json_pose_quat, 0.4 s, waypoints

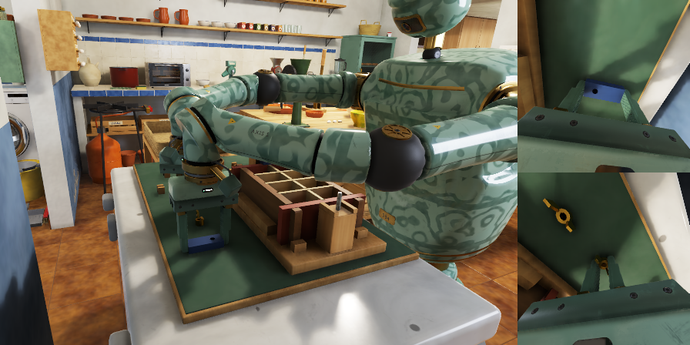R 644 -93 30, -1 0 -100, 95 -30 0, 16. L 642 87 29, 0 0 -100, 100 9 0, 64. Base. Camera 741 632 347, -32 -89 -32, -94 33 4
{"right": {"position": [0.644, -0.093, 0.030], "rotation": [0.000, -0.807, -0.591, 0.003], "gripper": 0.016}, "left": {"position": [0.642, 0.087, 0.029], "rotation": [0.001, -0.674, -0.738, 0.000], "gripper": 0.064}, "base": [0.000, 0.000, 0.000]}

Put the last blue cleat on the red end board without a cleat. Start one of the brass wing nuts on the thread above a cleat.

{"right": {"position": [0.623, -0.098, 0.086], "rotation": [-0.002, -0.791, -0.611, 0.000], "gripper": 0.000}, "left": {"position": [0.619, 0.096, 0.085], "rotation": [0.001, -0.736, -0.676, 0.000], "gripper": 0.054}}
